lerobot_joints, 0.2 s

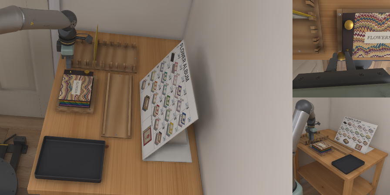R joints 0 25 46 99 -20 64 -134, 444 285 77, 0 0 -100, 9 -100 0, 21. Torso joints 331. Camera 633 -842 1093, 10 69 -72, 99 -1 13
{"j1.pos": 0.0, "j2.pos": 24.6, "j3.pos": 45.6, "j4.pos": 99.4, "j5.pos": -19.5, "j6.pos": 64.1, "j7.pos": -133.6, "grip.pos": 19, "t1.pos": 330.6}

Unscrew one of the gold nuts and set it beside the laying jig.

{"j1.pos": -6.1, "j2.pos": 23.3, "j3.pos": 39.6, "j4.pos": 98.9, "j5.pos": -16.6, "j6.pos": 63.7, "j7.pos": -107.0, "grip.pos": 0, "t1.pos": 330.6}
